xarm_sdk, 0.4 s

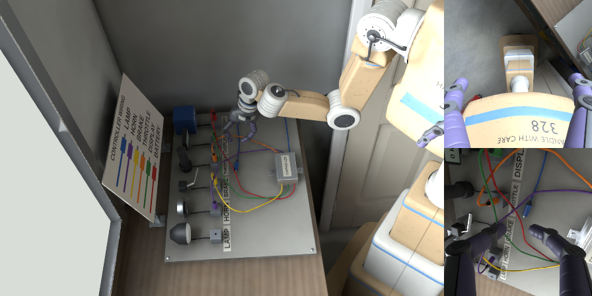R 210 -602 1008, 21 -19 -96, -70 66 -29, 28, tips 0 -23 146, 0 22 146. L 285 -3 1446, 0 0 -100, 0 -100 0, 126, tips 0 75 146, 0 -74 147. Base. Camera 851 -1 2090, -42 -45 -79, -63 77 -10
right.set_servo_cartesian([210.1, -601.9, 1007.7, -163.4, 0.6, -133.2])
right.set_gripper_position(186)
right.move_thumb(0.0, -22.6, 146.1)
right.move_index(0.0, 21.5, 146.4)
left.set_servo_cartesian([284.9, -3.0, 1445.8, -179.9, 0.1, 0.0])
left.set_gripper_position(850)
left.move_thumb(0.0, 74.6, 146.0)
left.move_index(0.0, -74.0, 146.6)
base.move(0.0, 0.0, 0.0)

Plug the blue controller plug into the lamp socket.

right.set_servo_cartesian([209.1, -604.7, 991.3, -173.4, 8.1, -139.9])
right.set_gripper_position(189)
right.move_thumb(0.0, -22.9, 146.0)
left.set_servo_cartesian([283.9, -3.0, 1446.1, -179.9, 0.0, 0.0])
base.move(0.0, -0.1, 0.0)
